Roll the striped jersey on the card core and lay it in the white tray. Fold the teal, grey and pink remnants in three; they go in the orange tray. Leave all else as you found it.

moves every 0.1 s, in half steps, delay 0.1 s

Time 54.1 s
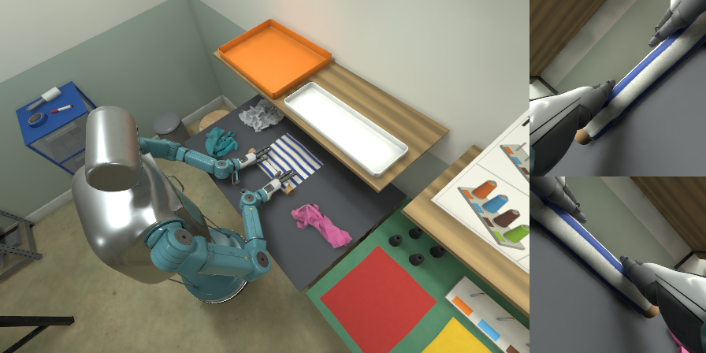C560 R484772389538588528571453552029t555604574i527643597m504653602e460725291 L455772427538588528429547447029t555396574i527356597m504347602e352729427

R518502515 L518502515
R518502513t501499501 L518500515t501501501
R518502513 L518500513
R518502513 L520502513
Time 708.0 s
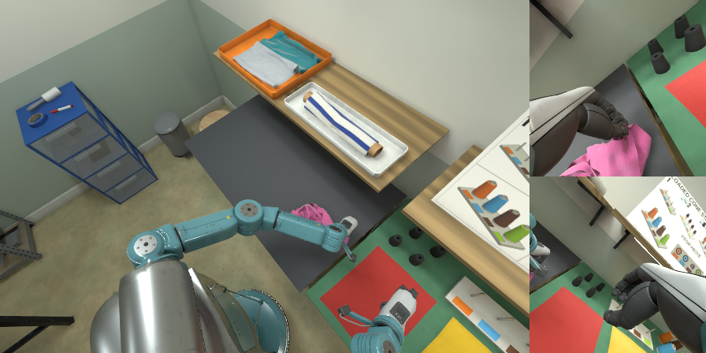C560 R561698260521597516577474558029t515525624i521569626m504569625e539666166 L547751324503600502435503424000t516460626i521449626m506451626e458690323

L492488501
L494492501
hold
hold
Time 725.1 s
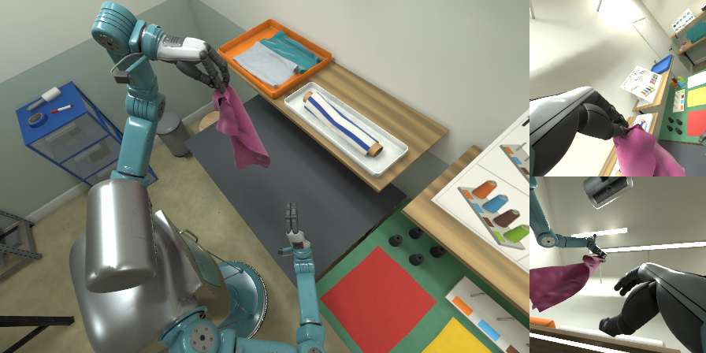C560 R495691330499465593483408465059t515510624i521584626m504584625e500706230 L461589360546589492413547515000t512459625i522453625m503450627e393621387

R466498530530490484500e498504587 L488456482498516498500
R464496529531488482500e492504588 L489458480498516498500
R463496531531488482500e486500589 L489458480501514496500
R463496531531488482500e481496594 L489456480501514496500
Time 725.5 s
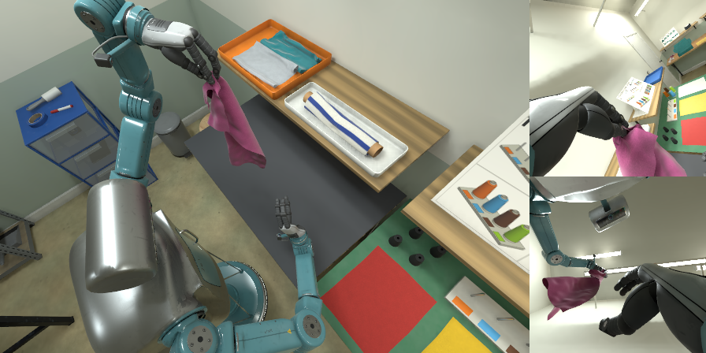C560 R486689335485445582476421443059t515510624i521584626m504584625e498707249 L459580356546588486416548525000t512459625i522453624m503450627e394614381

R463496531530490484500e475492594 L489458480500516498500
R465496532528490486500e472490591 L488462482498514498500
R468496528524490485500e469486583 L490466485498512498500
R473496521520492489500e471488565 L491472489500510498500
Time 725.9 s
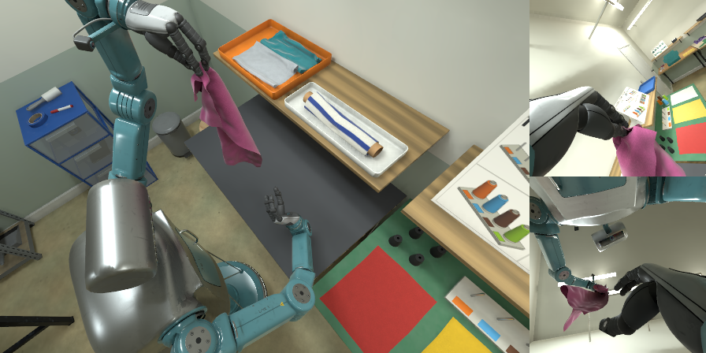C560 R478688341472431567474439425059t515510624i521584626m504584625e491705268 L456571352545587481420549533000t511459625i522453624m503450627e394608373

R480494513513496494500e480492546 L493478489500508498500
R489498507506498497500
hold
hold
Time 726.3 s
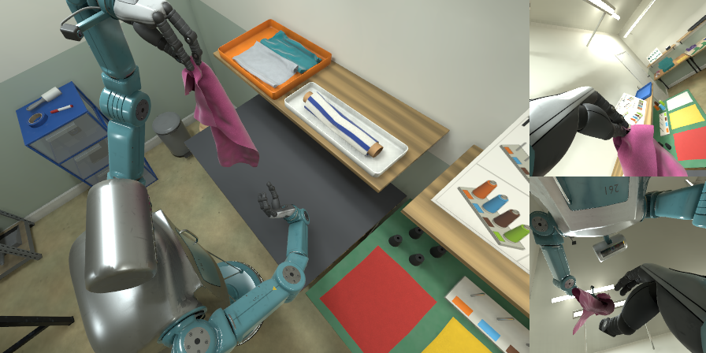C560 R474687343467427559473447420059t515510624i521584626m504584625e488703274 L455567350545587479422550537000t511459625i522454624m503450627e394605370

hold
hold
hold
hold
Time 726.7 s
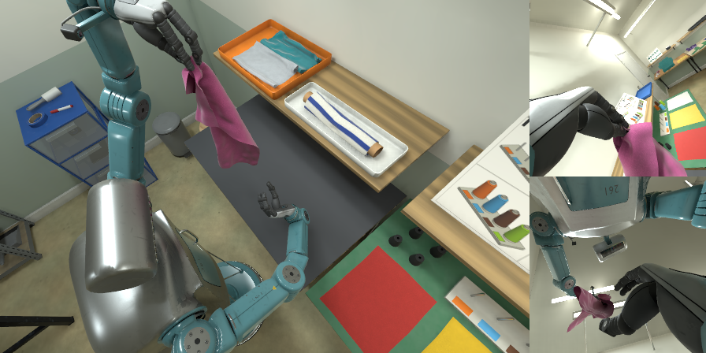C560 R474687343467427560473447420059t515510624i521584626m504584625e488703274 L455567350545587479422550537000t511459625i522454624m503450627e394605370

hold
hold
hold
hold
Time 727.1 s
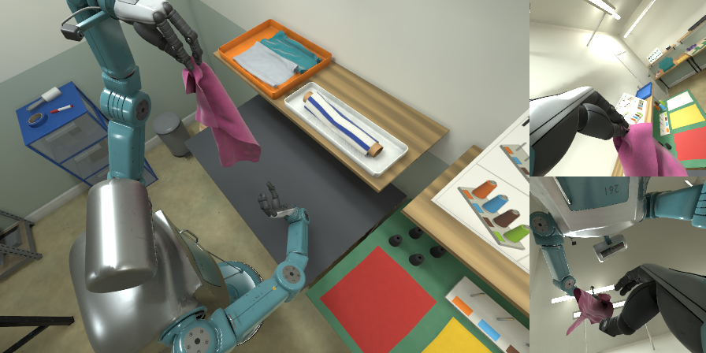C560 R475687343467427560473447420059t515510624i521584626m504584625e488703274 L455567350545587479422550537000t511459625i522454624m503450627e394605370

hold
hold
hold
hold
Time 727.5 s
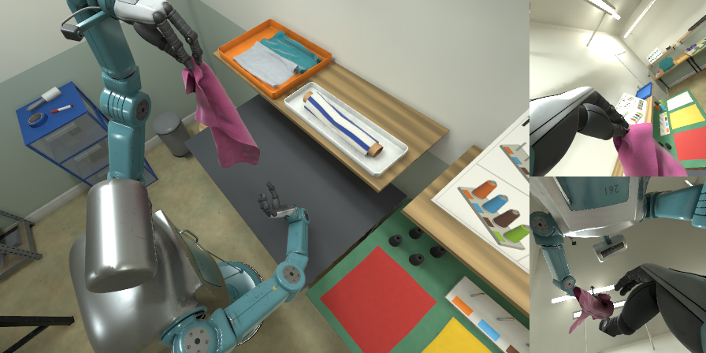C560 R475687343467427560473447420059t515510624i521584626m504584625e488703274 L455567350545587479422550537000t511459625i522454624m503450627e394605370

hold
hold
R497496508t501502500
R494492515502500502500t501501500i500498500m500498500
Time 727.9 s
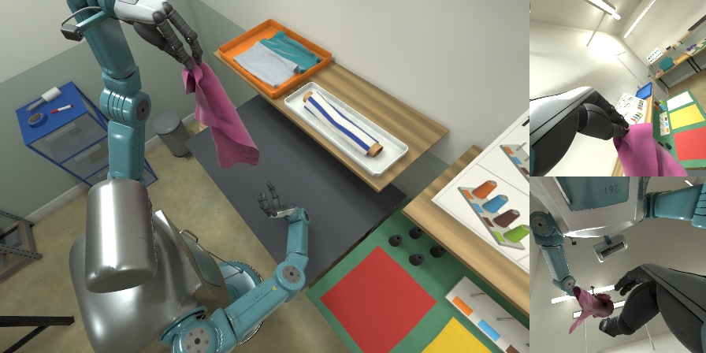C560 R474687343467427560473447420059t515510624i521584626m504584625e488703274 L455567350545587479422550537000t511459625i522454624m503450627e394605370

R489484523501500506500
R484478528501500508500
R482470530501500508500
R482466530499500508500t500502500i500498500m500498500
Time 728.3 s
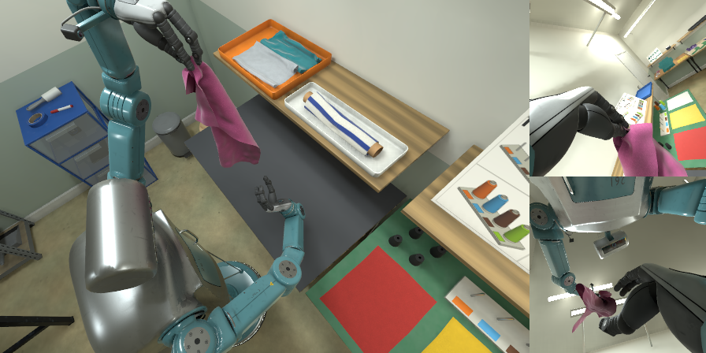C560 R471682349470425559476446419056t515511624i521582626m504582625e485702278 L455567350545587479422550537000t511459625i522454624m503450627e394605370

R482464528499500508500t500507500i500496500
R484462526501500508500t500502500i500498500
R487460522501500510500
R487458520499500510500i500501500
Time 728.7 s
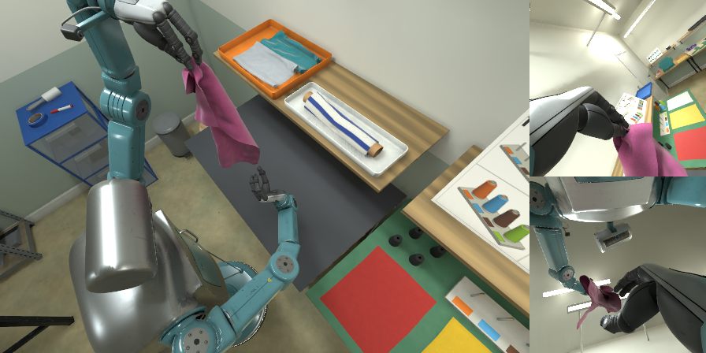C560 R468674354475423559480445419051t515514624i521579626m504581625e484700281 L455567350545587479422550537000t511459625i522454624m503450627e394605370

R488458517499500510500
R490462513499500508500
R495470509499500506500
R497478506499500504500
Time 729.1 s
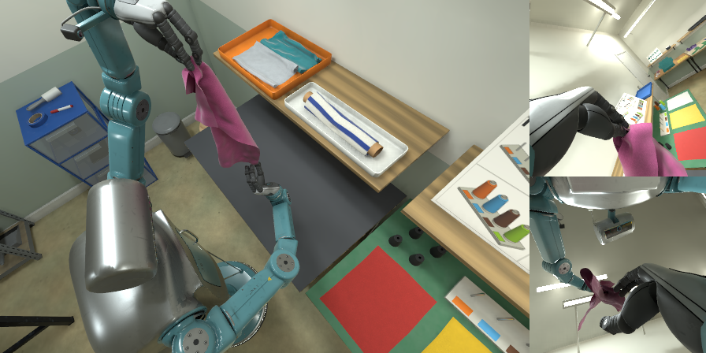C560 R466666357480422559483443420052t515513624i521580626m504581625e485699282 L455567350545587479422550537000t511459625i522454624m503450627e394605370

R498488502
hold
hold
R500500500
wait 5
Rt500503500i500498500m500499500
Rt501514499i500491499m500495499
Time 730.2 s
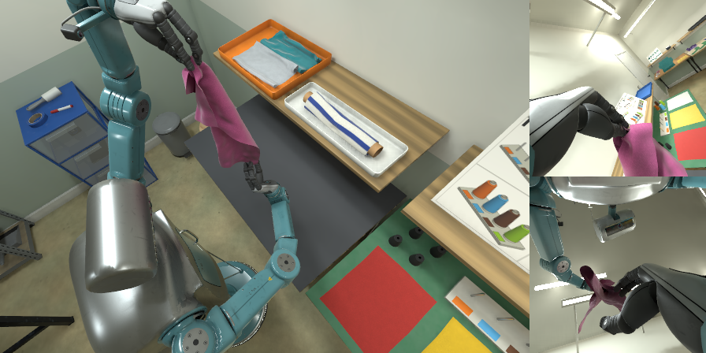C560 R466664358480422560484443420051t515514624i521580626m504580625e485698282 L455567350545587479422550537000t511459625i522454624m503450627e394605370

Rt500504500i500497500m500498500
Rt501514498i500490499m500494499
Rt499498500i500500501m500498500
Rt500502500i500497500
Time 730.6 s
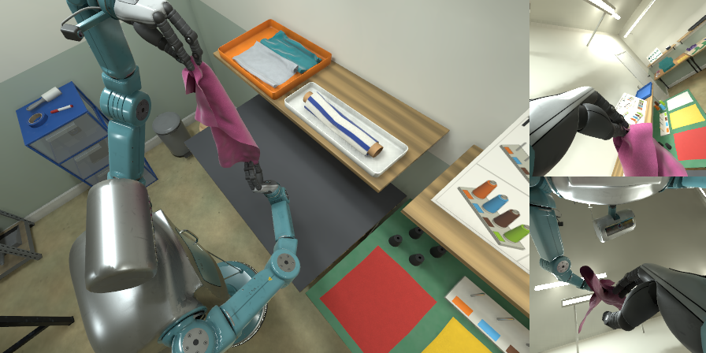C560 R466664358481422560484443420034t516524623i521572626m504575625e485698282 L455567350545587479422550537000t511459625i522454624m503450627e394605370

Rt500509499i500493499m500496500
Rt499499501i500499500m500497501
Rt500506499i500495499m500497500
Rt499494501i500504500m500499500
Rt500498500i500501500
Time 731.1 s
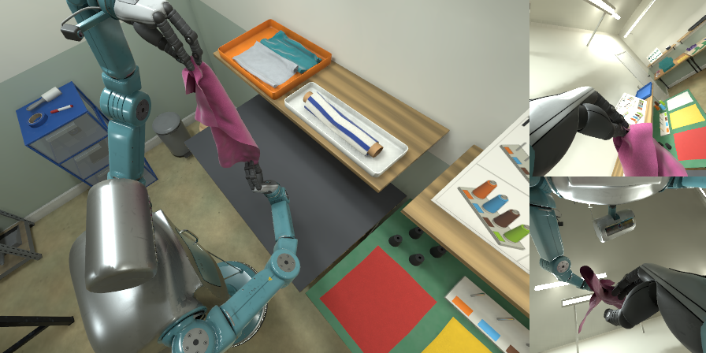C560 R466664358481422560484443420028t515527624i521568625m504571625e485698282 L455567350545587479422550537000t511459625i522454624m503450627e394605370

Rt500502500i500498500m500498500
Rt500501500i500499500
Rt500502500i500497500m500495500
Ri500499500m500499500
Rt501512497i500492498m500496499
Rt500500501i500499500m500498500
Rt500505499i500497499m500497499
Rt501514496i499491498m500494499
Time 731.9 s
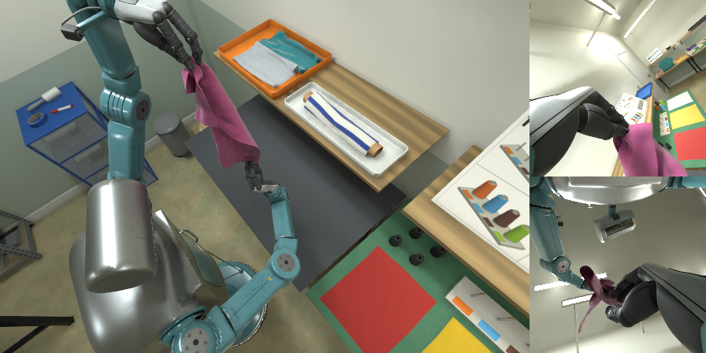C560 R466664358481422560484443420018t516532623i521564624m504566625e485698282 L455567350545587479422550537000t511459625i522454624m503450627e394605370

Rt500497501i500502501m500500501
Rt499494502i500504502m500501501
Rt500498501i500502501m500499500
Rt500499501i500500501m500498500
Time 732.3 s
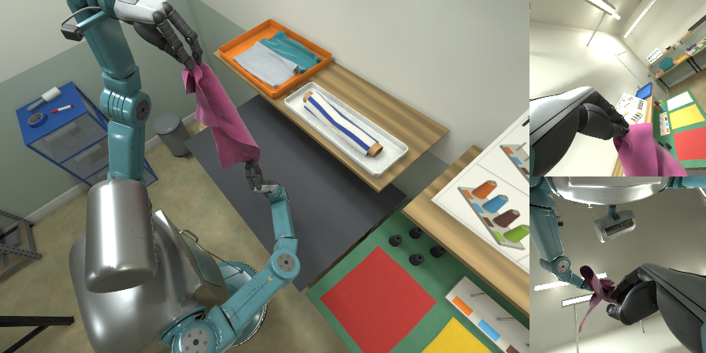C560 R466664358481422560484443420018t515532624i521564625m504565625e485698282 L455567350545587479422550537000t511459625i522454624m503450627e394605370

Rt500503500i500498500m500499500
Rt501514496i500491497m500496499
Rt499500500i500499500m500499500
Rt501509497i500493498m500496499
Rt499493502i500503502m500500501
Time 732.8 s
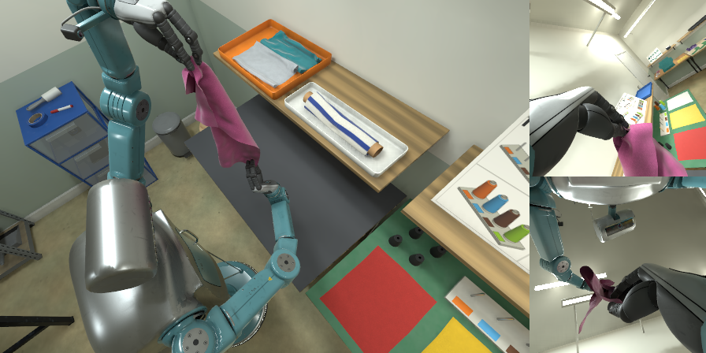C560 R466664358481422560484443420005t516539623i521559624m504561625e485698282 L455567350545587479422550537000t511459625i522454624m503450627e394605370

Rt500501500i500499500m500499500
Rt501507498i500496498m500497499
Rt502520492i500487495m500493497
Rt503526488i499483493m500491496
Rt503523488i499484493m500492497
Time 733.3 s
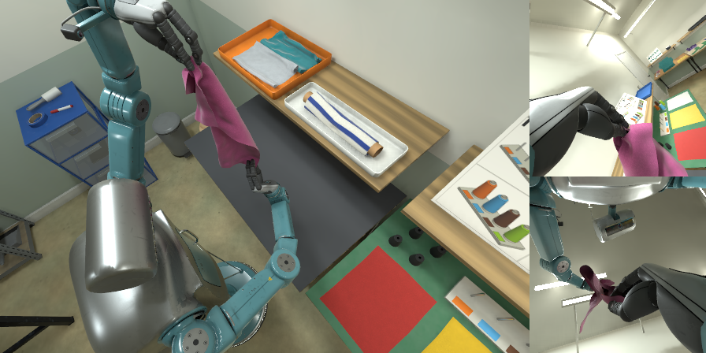C560 R466664358480422559484443420000t516544622i521555624m504557623e485698282 L455567350545587479422550537000t511459625i522454624m503450627e394605370

R500498500t503522488
R500500502500500500500t503521489i499481492m501492497
hold
Ri498480491m501493497
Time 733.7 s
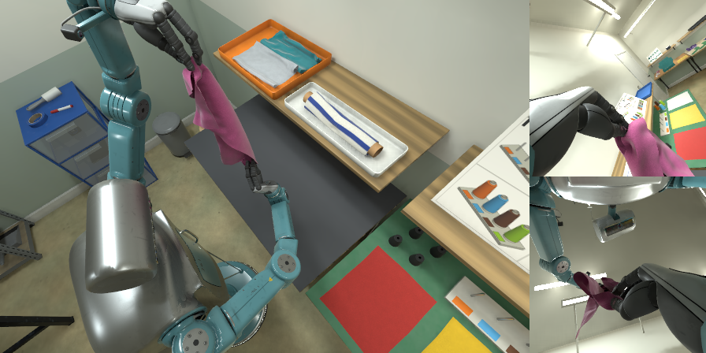C560 R466664357480422559484443420000t515548620i520557625m504555624e485698282 L455567350545587479422550537000t511459625i522454624m503450627e394605370

Rt504520490
Rm500492496
Rt502521489i494484492m500491495
Ri492486493m500490495
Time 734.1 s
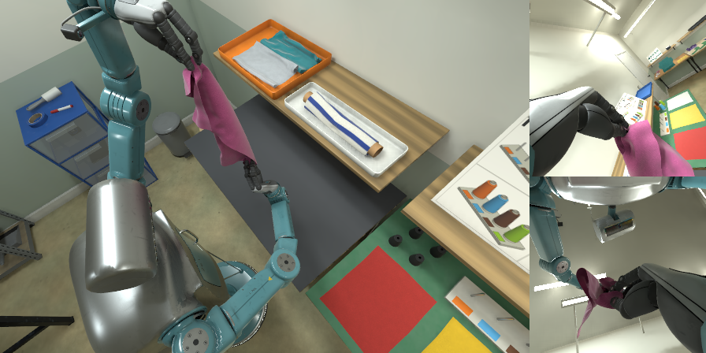C560 R466664357480422559484443419000t516550620i528552623m504556625e485698282 L455567350545587479422550537000t511459625i522454624m503450627e394605370

hold
Ri494485492m501489495
Ri501482492
Ri501481491
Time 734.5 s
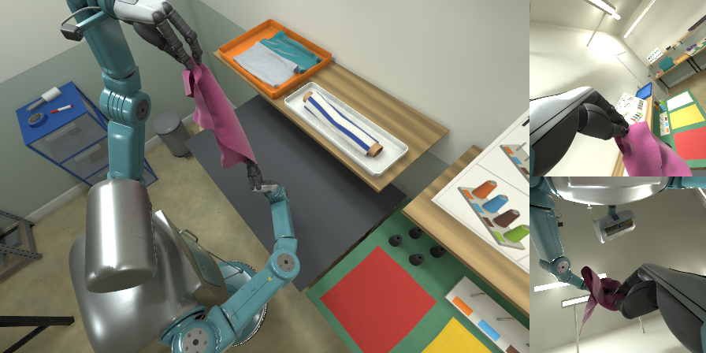C560 R466664358480422559484443419000t513551620i520554624m504557625e485698282 L455567350545587479422550537000t511459625i522454624m503450627e394605370

hold
Rt505520489
hold
hold
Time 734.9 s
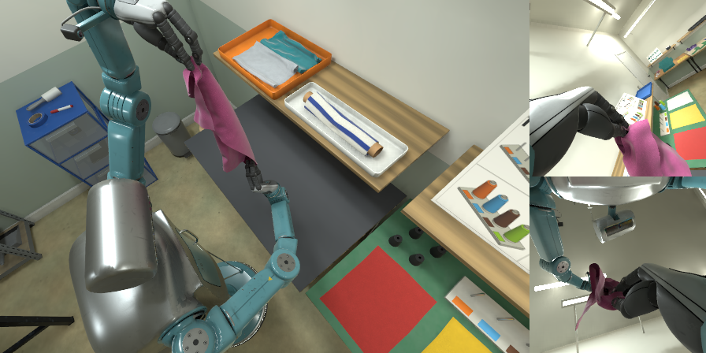C560 R466664358480422559484443419000t514550620i522553624m505557625e485698282 L455567350545587479422550537000t511459625i522454624m503450627e394605370

hold
hold
hold
hold
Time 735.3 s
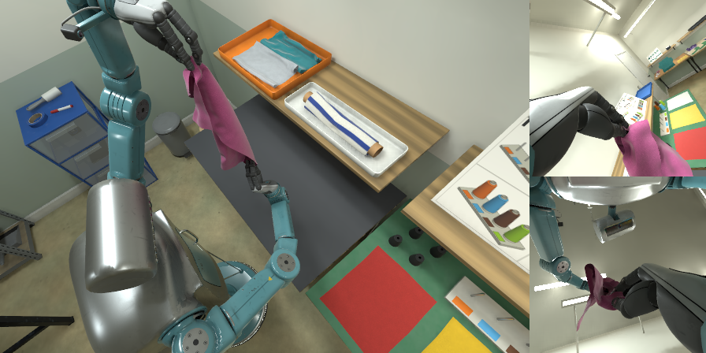C560 R466664358480422559484443419000t514550620i522553624m505557625e485698282 L455567350545587479422550537000t511459625i522454624m503450627e394605370

hold
hold
hold
hold
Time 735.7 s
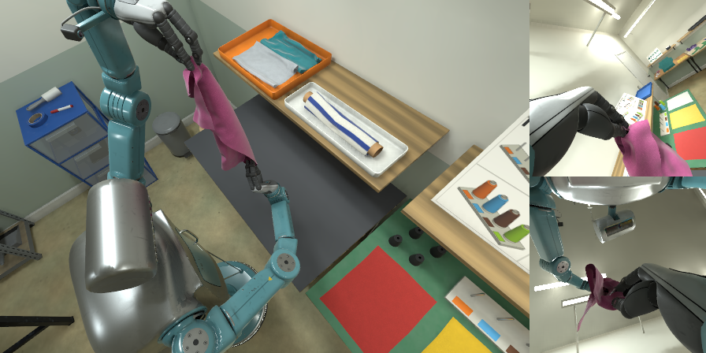C560 R466664358480422559484443419000t514550620i522553624m505557625e485698282 L455567350545587479422550537000t511459625i522454624m503450627e394605370

hold
hold
hold
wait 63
R503502496496500501500 L500506502500498500500
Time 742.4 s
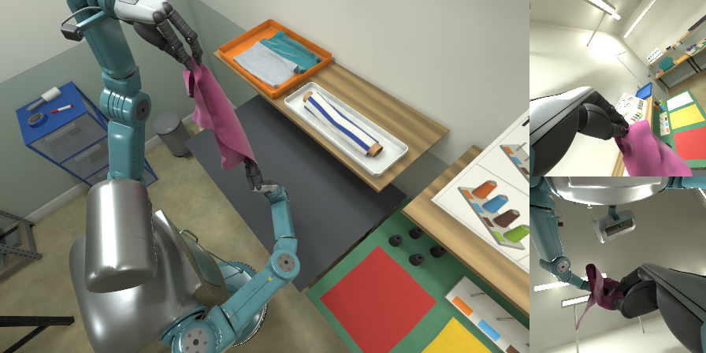C560 R466664358480422559484443419000t514550620i522553624m505557625e485698282 L455567350545587479422550537000t511459625i522454624m503450627e394605370

R507504491492500503500 L501512504500496500500
R512510485485500504500 L503520506500494500500
R513512482481500504500m500488494 L503528506500490500500
R515514478477502505500 L501534510500488500500
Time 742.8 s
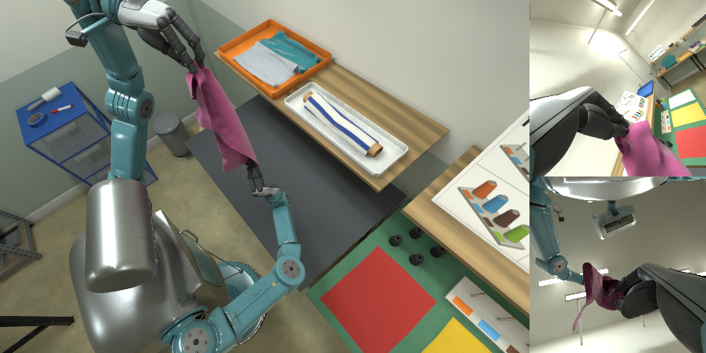C560 R468666355482428567485435426000t514550620i522553624m505557625e490700275 L456571351546587481420550533000t511459625i522454624m503450627e394609376

R517514476475502505500 L500536512500488500500
R517514476475500505500e537494438 L500538512500488500500
R515516476473500504500 L502538512500488500500
R515516476473502506500 L500538512498488500500
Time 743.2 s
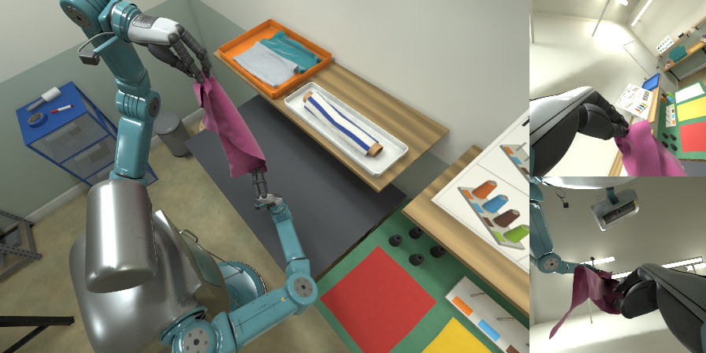C560 R472670351485441579487422439000t514551620i522553624m504557625e498699262 L456579354548587486417550526000t511459625i522454624m503450627e393617384

R517516476475502507500 L500538512498488502500
R517516476475502507500 L500538512500490502500e484524526
R517516476475504507500 L500538514502490502500
R515514476477504507500 L500538514500488502500
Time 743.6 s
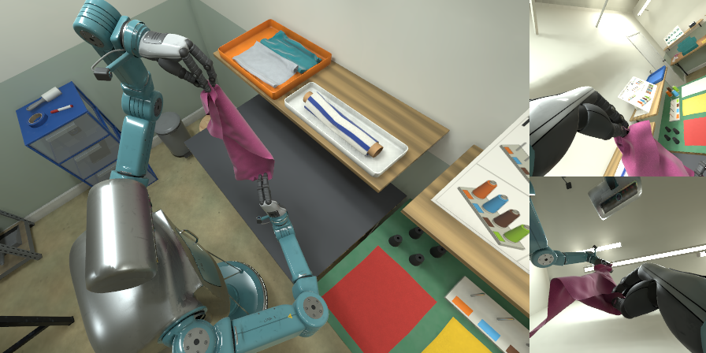C560 R476674346490457590489411456000t513551620i522553624m504557625e503698249 L456588357548587490415550519000t511459625i522453624m503450627e390622390

R515514476477506509500 L500538514500488502500
R517516476475506509500 L500540516500490502500
R517516476475506507500 L500540518500490502500
R515514478477506507500 L500538516500488502500
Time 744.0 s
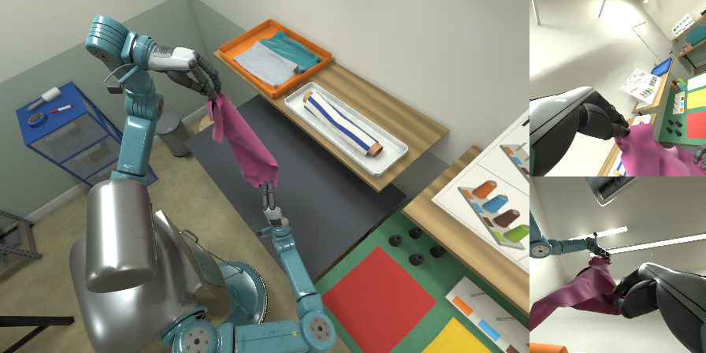C560 R479678341496473596493404473000t514551620i522553624m504557625e505696237 L456596361548587493413549511000t512459625i522453624m503450627e387628394

R515514478477506509500 L500540516502488502500
R515516478477506509500 L500540516502490502500
R515518480475506509500 L500540516500490502500
R515518482475506509500 L500540514500488502500
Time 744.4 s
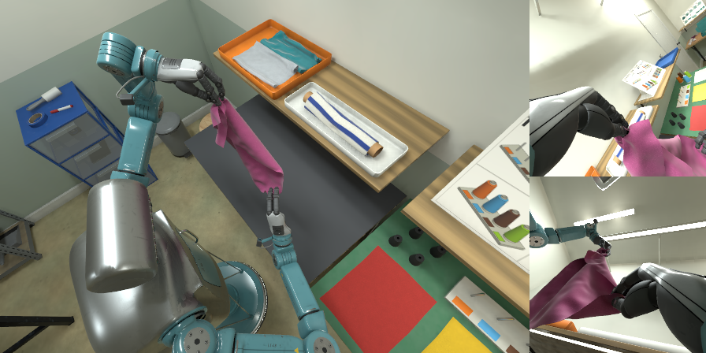C560 R483682337501491600498400491000t514551620i522553624m504557626e506694226 L456605364548588497412548504000t512459625i522453625m503450627e385633398

R513516482477506509500 L500540514500488502500
R511518481477506509500 L500542512500488502500
R510520483476508511500 L500542512500488502500
R508522485478508513500e498486473 L500542512500488502500
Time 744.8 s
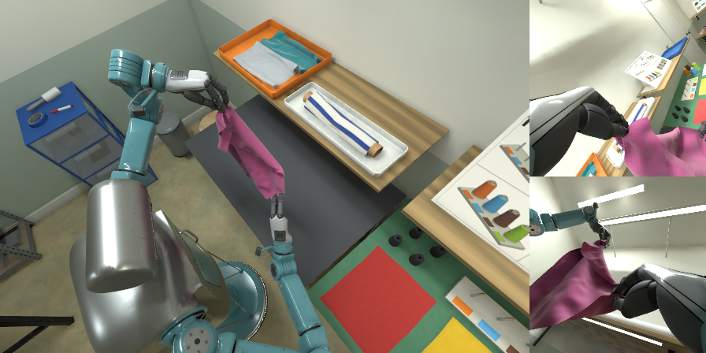C560 R486686333506509599505400509000t514551620i522553624m504557626e506691218 L456614367547588501412547497000t512459625i522453625m503450627e382638401

R506524485480508515500 L500542512500488502500
R506524487482510516500 L502544512500488502500
R506524487482510516500 L502544512502488502500
R504524484482510516500 L501544510500488502500
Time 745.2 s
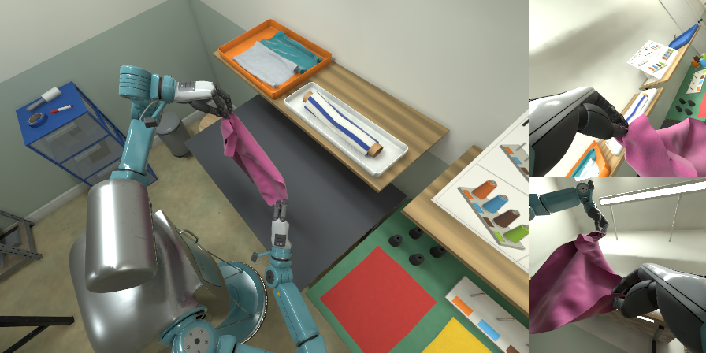C560 R487692330511524597517404522000t514551620i522553624m504557626e505690214 L456623370545589506412546489000t512459625i522453625m503450627e379643403

R504526484480510515500 L501544510500488502500
R504528486480510515500 L503544510500488502500
R504528486480510515500 L503544510500488502500
R502530486482510516500 L501544510500488502500e483514506
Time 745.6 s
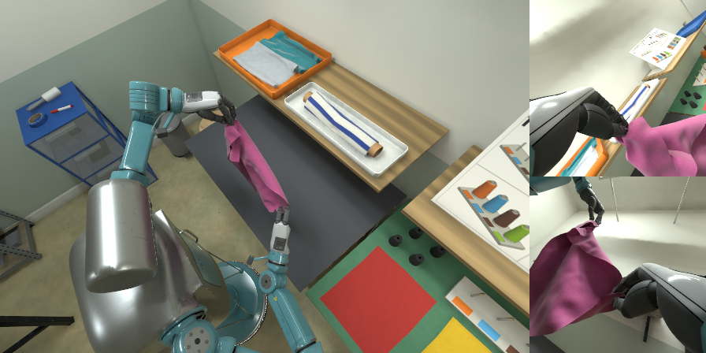C560 R488698327514539591530411534000t514551620i522553624m504557626e504689210 L457632372544589509413545481000t512459625i522453625m503450627e376647405

R500530486482508516500 L501544510500486502500
R500532486480508515500 L501546508500486500500
R500532486480510517500 L503548508500488502500
R500532488480510517500 L503546510500488502500
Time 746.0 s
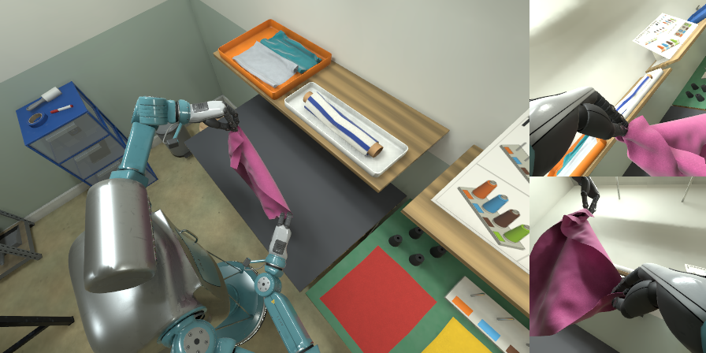C560 R488706324514553583542420544000t514551620i522553624m504558626e504688209 L457642374542590513414544473000t512458625i522453625m503450627e373651406

R499532490480510515500e507494509 L503546510500488502500
R497534490482510516500e507496511 L503546508500488502500
R495536489482510516500 L503546508500488502500
R495534489482508514500 L503542506500488500500
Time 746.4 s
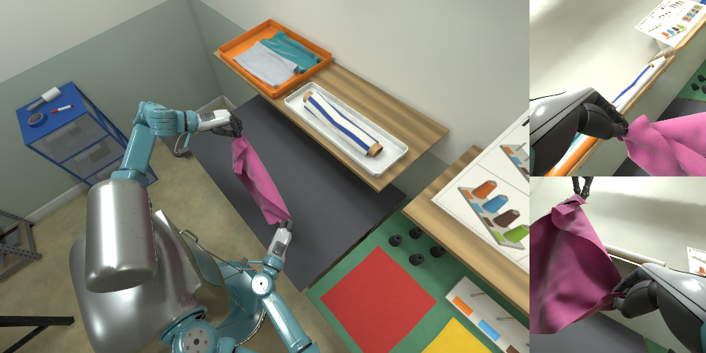C560 R488713321513566574554432550000t514551620i522553624m504558626e505687211 L457652376540590516417543465000t512458625i522452625m503450627e373654406

R495530491484508514500 L501540504500488502500
R497524496487506510500 L501530504500492502500
R499518496491504507500 L501522504500494500500
R498510498496502503500
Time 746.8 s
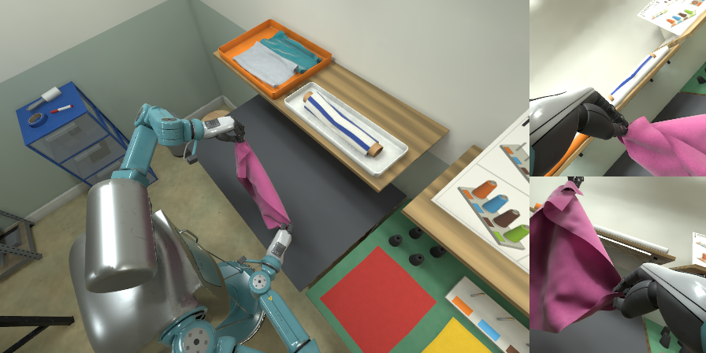C560 R487719320511573567561442554000t514551620i522553624m504558626e505688212 L458659377538591518419542460000t512458625i522452625m503450627e373657406

R498502498498502502500 L500504500
R500500500
hold
hold
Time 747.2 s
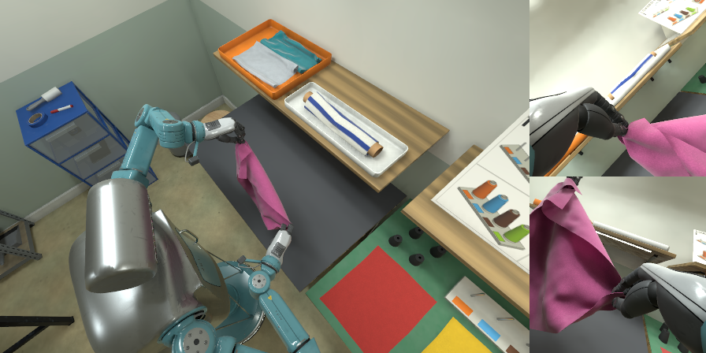C560 R487719319511574566561443554000t514551620i522553624m504558626e505688213 L458659377538591519419543459000t512458625i522452625m503450627e373658406

hold
hold
hold
hold
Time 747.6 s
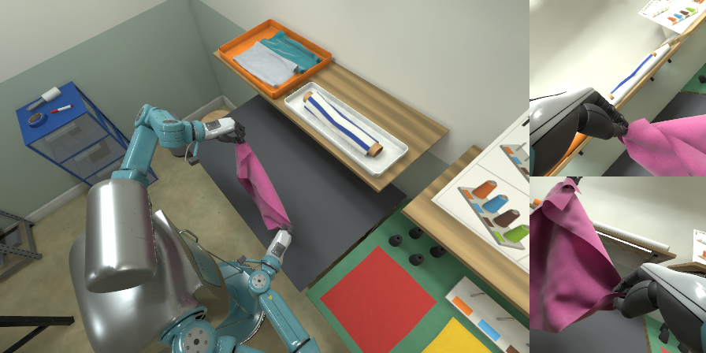C560 R487719319511574566561443554000t514551620i522553624m504558626e505688213 L458659377538591519419542459000t512458625i522452625m503450627e373658406

hold
hold
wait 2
R501506508 L501506508
R502514516 L502512518500498500500
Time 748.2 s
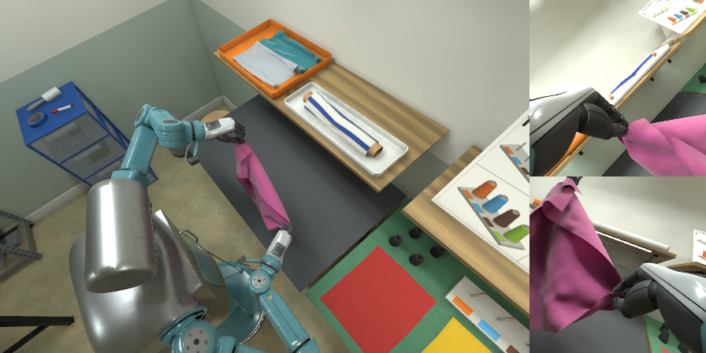C560 R487719319511574566561443554000t514551620i522553624m504558626e505689213 L458659377538591519419543459000t512458625i522452625m503450627e373658407

R502522527 L502520531
R506528533 L503526539502496500500
R505532535e503516537 L505534541
R508532531e504514533 L511536540500496500500
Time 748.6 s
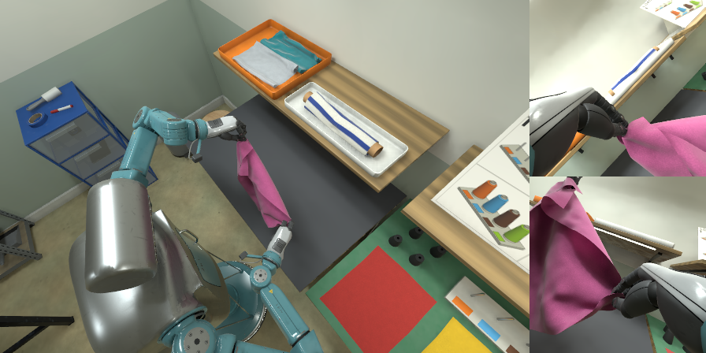C560 R487725325511574566561443554000t514551620i522553624m504558626e505692220 L458664384538591520420542458000t512458625i522452625m503450627e368662407

R511530524e501512522 L518538533500496500500e488516500
R514528516 L525540526
R515526508498502502500 L530538518500498498500
R516524504 L534540517500496498500
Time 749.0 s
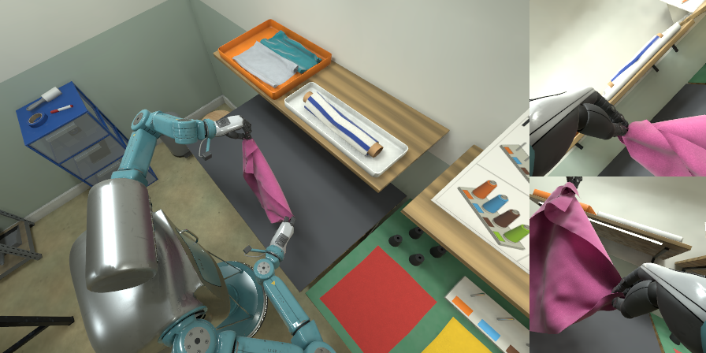C560 R490731330511574566561443554000t514551620i522553624m504558626e505695223 L462672391537591521421542456000t512458625i522452625m503450627e367666407

R516522502 L536540517
R518520500500502502500 L538542517502496498500
R516520498 L538542517
R517518496498502502500 L538542517502498498500
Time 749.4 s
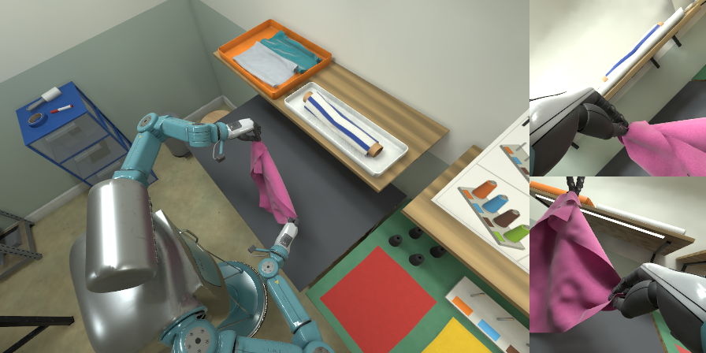C560 R493735331511575565563444554000t514551620i522553624m504558626e505696222 L470681395537590522422543455000t512458625i522452625m503450627e371671407

R515518496498502502500 L538542517500498498500
R512516498 L536544515500496498500
R512516498498502502500 L536544515
R510514497 L535544513502498498500
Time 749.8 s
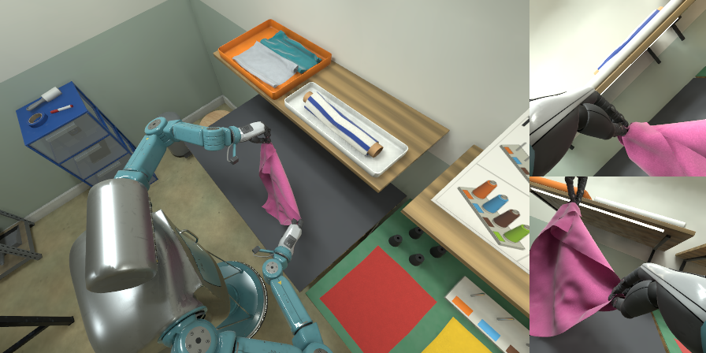C560 R496739330511576564564445554000t514551620i522553624m504558626e504696222 L478690398538590523423544453000t513458625i522452625m503450627e376676405

R508514497 L535544513502498498500e519518492
R508514497500502502500 L535544511e521516493
R508514499 L535544511500498498500
R508514499 L535546511
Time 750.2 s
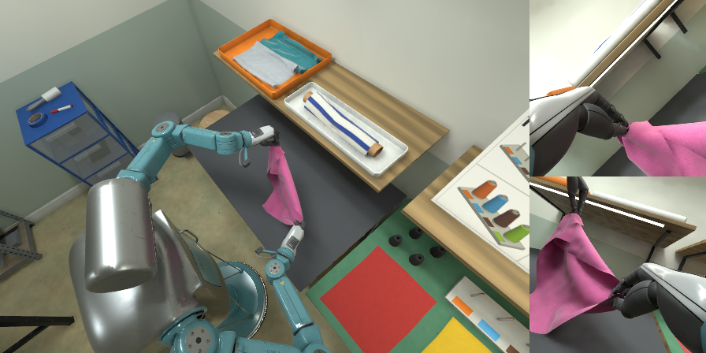C560 R498742329510576564565446554000t514551620i522553624m504558626e504697221 L485700401538589524424545453000t513458625i522452625m503450627e381680404

R508512499498502500500e502496502 L533546510500498498500
R508510497498502502500e503494504 L531546508
R506510497 L533546508502498498500
R506512497 L533548508
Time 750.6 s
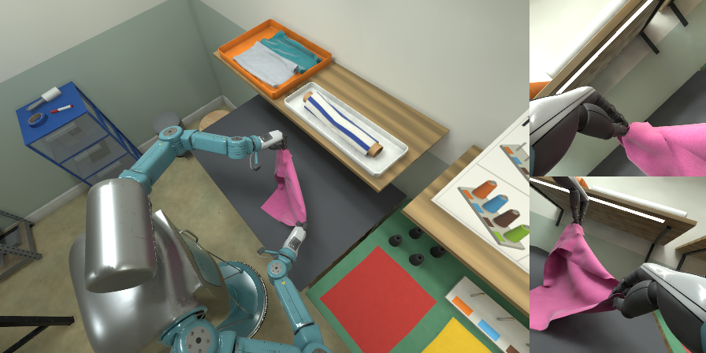C560 R500745329510577563566447554000t514551620i522553624m504558626e504697222 L492709403538589525425546452000t513458625i522452625m503450627e386685401

R506510499 L533546508500498498500
R504508499498502502500 L533546508
R502508498 L533546508500498500500
R502508498 L531548508e529516482
